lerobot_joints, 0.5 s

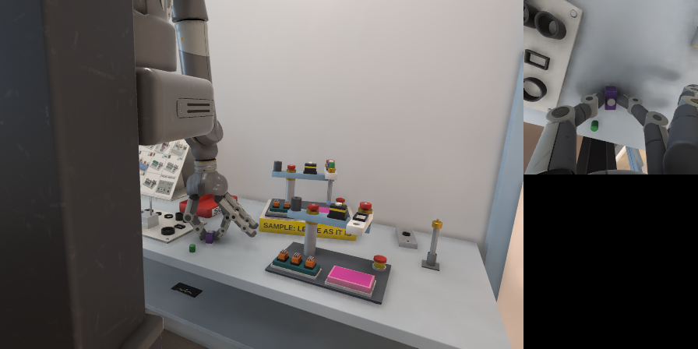R joints -15 58 -7 119 27 4 63, 467 36 28, 1 -7 -100, 14 -99 7, 17, tips 0 -21 177, 30 121 161, 0 19 179, -30 122 160. Torso joints 915. Base. Camera -338 -290 385, 95 22 -21, 23 -97 4
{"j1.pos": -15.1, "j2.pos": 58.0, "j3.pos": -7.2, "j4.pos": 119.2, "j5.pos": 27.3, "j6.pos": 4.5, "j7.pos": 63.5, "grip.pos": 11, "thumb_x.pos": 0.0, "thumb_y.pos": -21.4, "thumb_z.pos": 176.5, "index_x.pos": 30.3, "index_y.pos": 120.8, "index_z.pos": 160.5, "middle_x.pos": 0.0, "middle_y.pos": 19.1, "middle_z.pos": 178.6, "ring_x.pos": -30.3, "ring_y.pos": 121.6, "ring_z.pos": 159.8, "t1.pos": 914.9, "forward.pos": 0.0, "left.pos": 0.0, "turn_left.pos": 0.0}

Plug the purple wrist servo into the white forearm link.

{"j1.pos": -15.4, "j2.pos": 57.1, "j3.pos": -7.6, "j4.pos": 119.8, "j5.pos": 27.2, "j6.pos": 5.0, "j7.pos": 63.4, "grip.pos": 0, "thumb_x.pos": 0.0, "thumb_y.pos": 0.3, "thumb_z.pos": 166.4, "index_x.pos": 30.3, "index_y.pos": 110.0, "index_z.pos": 169.0, "middle_x.pos": 0.0, "middle_y.pos": -13.6, "middle_z.pos": 162.5, "ring_x.pos": -30.3, "ring_y.pos": 110.1, "ring_z.pos": 168.8, "t1.pos": 914.9, "forward.pos": 0.0, "left.pos": 0.0, "turn_left.pos": 0.0}
